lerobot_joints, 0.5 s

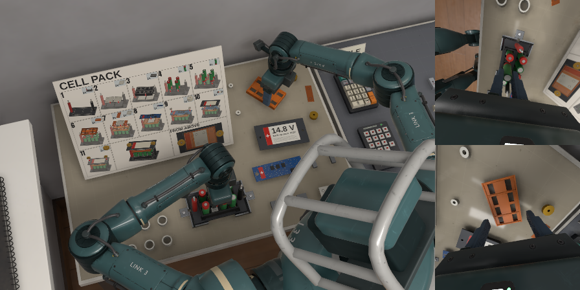R joints 79 24 -104 52 -86 70 1, 591 -220 840, 0 0 -100, 46 -89 0, 78. L joints 70 35 -85 119 73 -92 -19, 357 95 917, 0 0 -100, 98 -20 0, 17. Torso joints 434. Base. Camera -48 318 2144, 39 -21 -90, -46 -89 2
{"right_j1.pos": 79.5, "right_j2.pos": 23.9, "right_j3.pos": -104.1, "right_j4.pos": 52.0, "right_j5.pos": -86.3, "right_j6.pos": 69.9, "right_j7.pos": 1.5, "right_grip.pos": 71, "left_j1.pos": 70.0, "left_j2.pos": 34.7, "left_j3.pos": -85.0, "left_j4.pos": 118.6, "left_j5.pos": 72.5, "left_j6.pos": -92.3, "left_j7.pos": -18.6, "left_grip.pos": 16, "t1.pos": 434.5, "forward.pos": 0.0, "left.pos": 0.0, "turn_left.pos": 0.0}

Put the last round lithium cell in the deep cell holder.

{"right_j1.pos": 79.5, "right_j2.pos": 23.9, "right_j3.pos": -104.1, "right_j4.pos": 52.0, "right_j5.pos": -86.3, "right_j6.pos": 69.9, "right_j7.pos": 1.5, "right_grip.pos": 71, "left_j1.pos": 66.6, "left_j2.pos": 34.3, "left_j3.pos": -89.4, "left_j4.pos": 115.4, "left_j5.pos": 67.1, "left_j6.pos": -87.3, "left_j7.pos": -19.8, "left_grip.pos": 9, "t1.pos": 434.6, "forward.pos": -0.2, "left.pos": 0.0, "turn_left.pos": 0.0}
